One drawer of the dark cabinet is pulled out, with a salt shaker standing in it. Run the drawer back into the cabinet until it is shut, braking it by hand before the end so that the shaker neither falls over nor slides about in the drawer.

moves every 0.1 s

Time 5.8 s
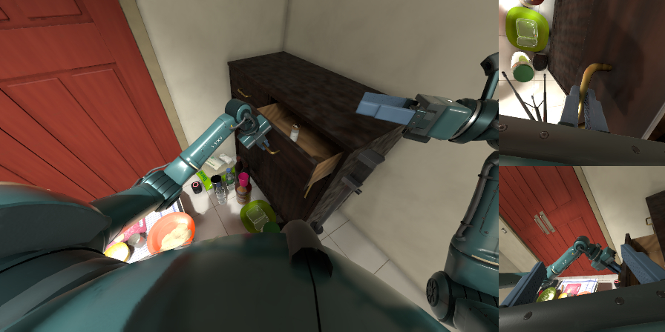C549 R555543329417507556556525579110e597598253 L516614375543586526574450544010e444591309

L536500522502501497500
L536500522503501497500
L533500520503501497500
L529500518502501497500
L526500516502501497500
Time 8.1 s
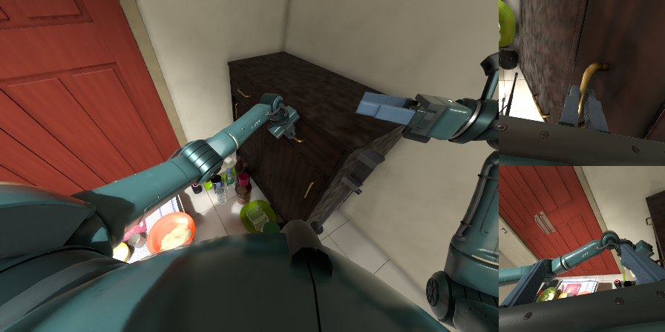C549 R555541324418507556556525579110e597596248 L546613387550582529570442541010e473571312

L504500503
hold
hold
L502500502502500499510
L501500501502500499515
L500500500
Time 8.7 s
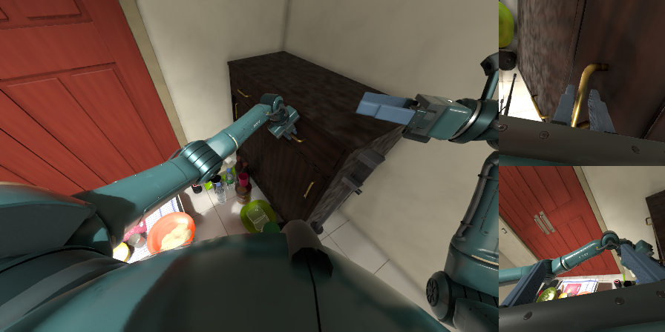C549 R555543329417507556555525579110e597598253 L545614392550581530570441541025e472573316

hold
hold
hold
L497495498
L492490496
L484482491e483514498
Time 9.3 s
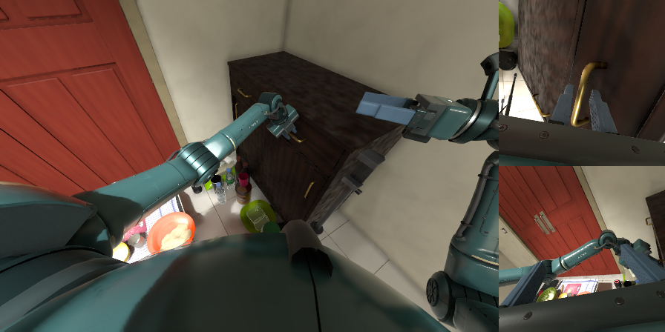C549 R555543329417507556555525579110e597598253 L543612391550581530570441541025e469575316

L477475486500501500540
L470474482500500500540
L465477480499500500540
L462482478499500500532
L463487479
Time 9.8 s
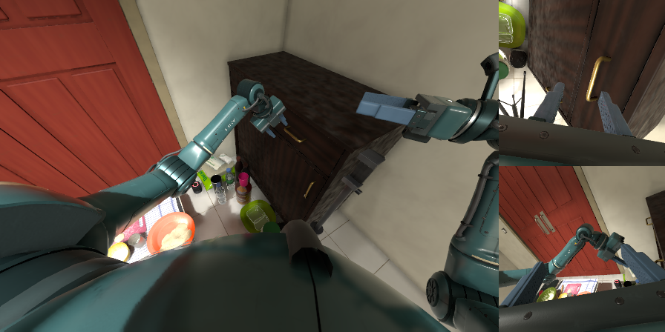C549 R555543329417507555555525579110e597598253 L527599382551581530570441541056e452585314

L472493484
L483497490
L492499495
hold
hold
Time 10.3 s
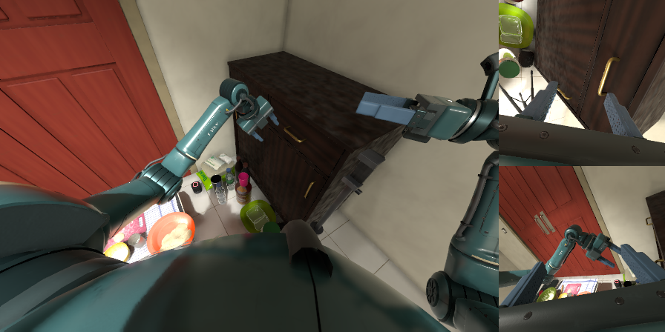C549 R555543329417507556555525579110e597598253 L518597377550581530570441541070e445588312

hold
hold
hold
hold
hold
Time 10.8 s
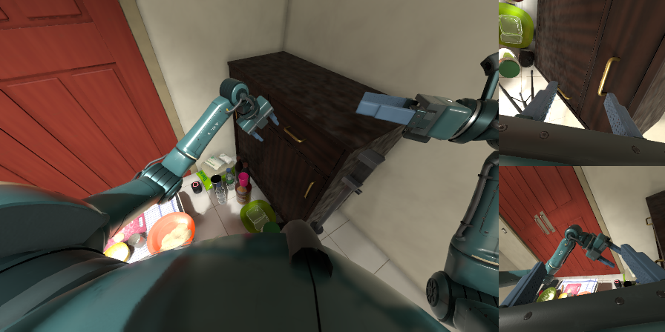C549 R555543329417507556555525579110e597598253 L518597377550581530570441541070e445588312

hold
hold
hold
hold
hold
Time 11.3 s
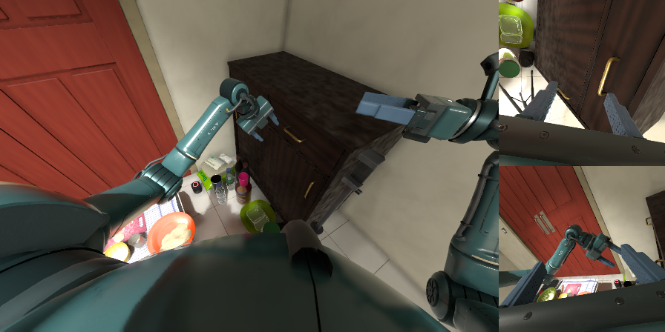C549 R555543329417507556555525579110e597598253 L518597377550581530570441541070e445588312

done
